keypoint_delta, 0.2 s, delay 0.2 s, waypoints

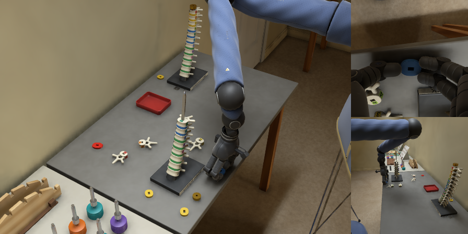R 169 1175 1153, -9 100 4, -68 -3 -73, 27, tips 0 -25 158, 15 25 160, -15 25 160. Base. Camera 1183, 0 62 78, 100 0 0

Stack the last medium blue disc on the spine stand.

R493424502485499489512499505t500504498i500496498m500496499 B500500500
